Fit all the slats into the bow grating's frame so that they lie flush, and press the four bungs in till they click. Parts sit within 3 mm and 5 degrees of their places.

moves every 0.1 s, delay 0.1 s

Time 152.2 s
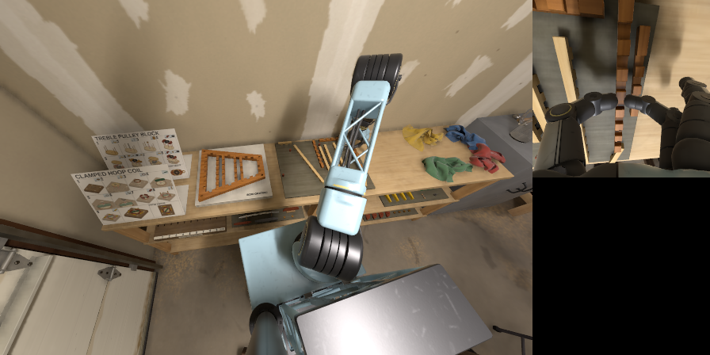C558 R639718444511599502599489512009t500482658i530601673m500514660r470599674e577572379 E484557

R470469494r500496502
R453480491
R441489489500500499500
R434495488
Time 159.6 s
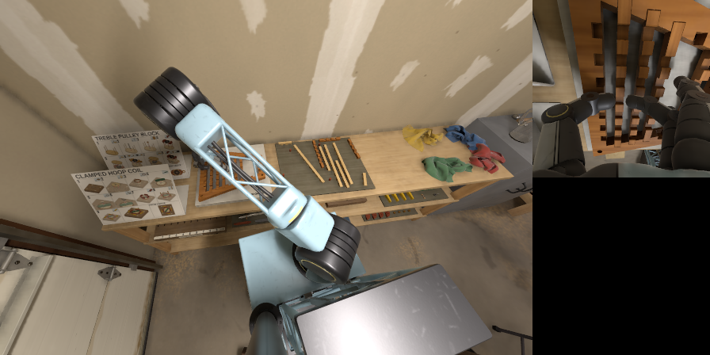C558 R417715404505600502599495512016t500478658i530596676m500517660r470595676e448562333 E484557

R541479509i500519489m500501500r500517490
R556489511500500499500i500515489r500515489
R564496512i500512491r500513490
R565497513i500508493r500510492
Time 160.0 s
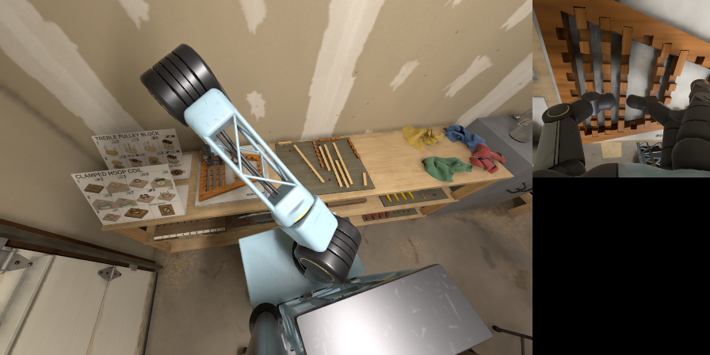C558 R435708408506600502599494512016t500479658i530618663m500518660r470616664e456553334 E484557

R565497513i500505496r500506495
R565496513500499499500
R565496512i500501499
R565497513
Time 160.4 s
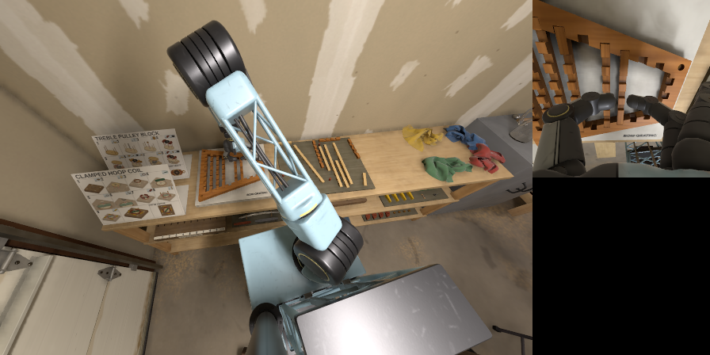C558 R462707413506600502599494513016t500479658i530625657m500519660r470624657e469547342 E484557

R565498513e536491520
R565497513i500503497e536492519
R565497513500500499500e535494517
R565498513e535496517
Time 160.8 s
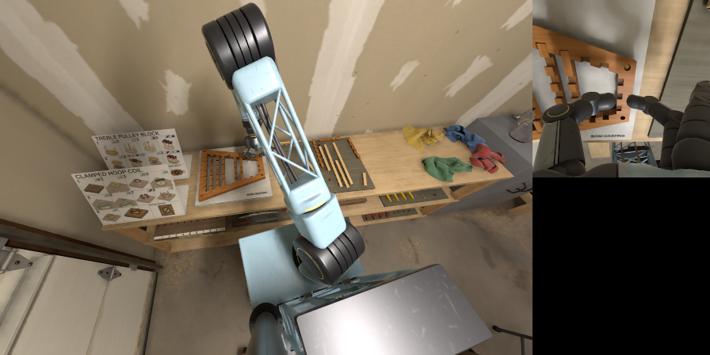C558 R493705418507600502599493513016t500479658i530622660m500519660r470624657e488542351 E484557

R565498513e536497517
R565498512e536497516
R565499512500500499500e537499516
R565499513
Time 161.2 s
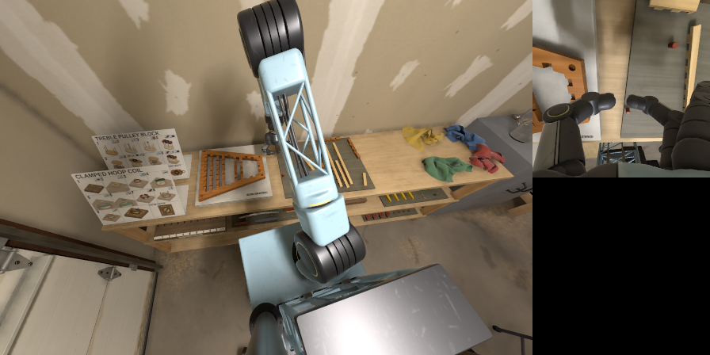C558 R517705422507600502599493513016t500479658i530622659m500519660r470624657e500541356 E484557

R565499513
R566499513
R565500512500500499500
R565501513
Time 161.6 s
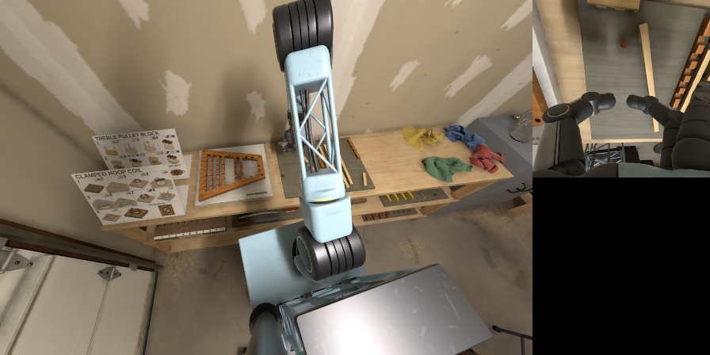C558 R544705427508600502599492514016t500479658i530622659m500519660r470624657e516541363 E484557

R565501513
R565501513501500499500
R565501512
R564502513
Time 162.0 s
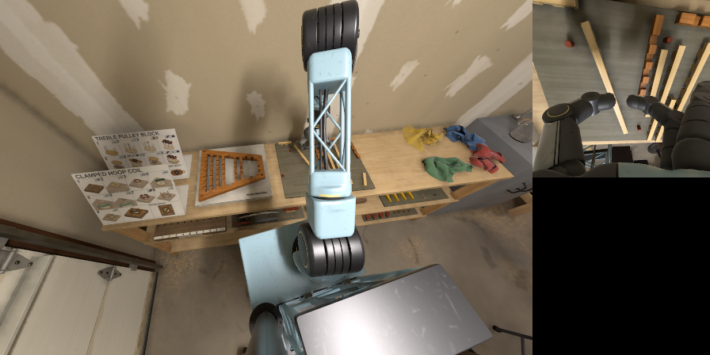C558 R571705432509600502599491514016t500479658i530622659m500519660r470624657e532544368 E484557

R565503513
R565504512
R565503512
R564503512
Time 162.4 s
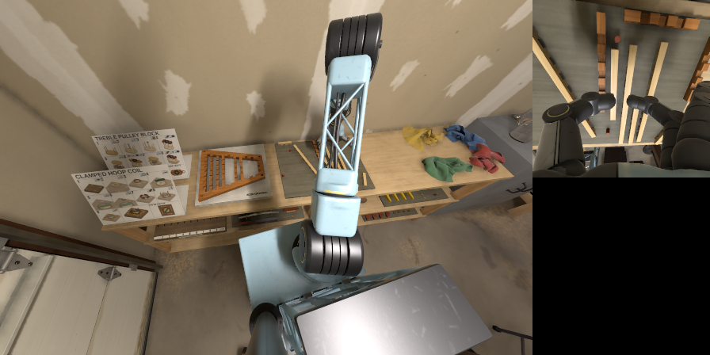C558 R598706437509600501599491514016t500479658i530622659m500519660r470624657e549550372 E484557

R565503513501499499500
R565504513
R564503512
R562504512
